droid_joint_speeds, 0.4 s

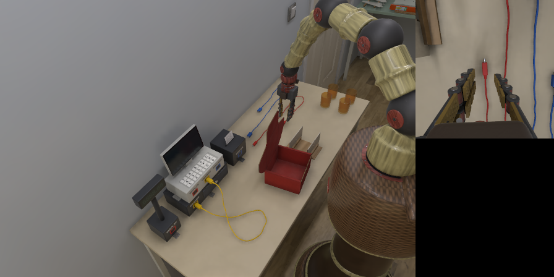R joints 53 52 26 74 5 30 -127, 423 -501 879, 2 5 -100, 94 -35 0, 37. Torso joints 426. Base. Camera 304 758 1954, 31 -65 -69, -94 -30 -13

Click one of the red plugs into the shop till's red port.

[-0.01, 0.14, 0.01, -0.10, 0.01, -0.05, 0.00, 0.81, 0.000, 0.000, 0.000, 0.000]
